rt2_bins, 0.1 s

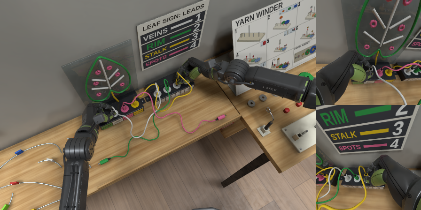R 670 -141 76, 12 69 -71, 98 -21 -3, 2, tips 15 35 125, 16 59 126, 7 45 64, -10 43 57, -21 41 52. L 667 136 71, 15 -69 -71, -98 -21 -1, 1, tips 16 -36 124, 17 -59 125, 7 -45 63, -10 -43 56, -22 -42 51. Base. Camera 265 149 858, 40 -19 -90, -45 -89 -1

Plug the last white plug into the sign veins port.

0 128 129 127 128 128 128 255 128 128 128 128 128 128 128 128 128 128 128 128 128 128 128 128 128 128 128 128 128 255 128 128 128 128 128 128 128 128 128 128 128 128 128 128 128 128 128 128
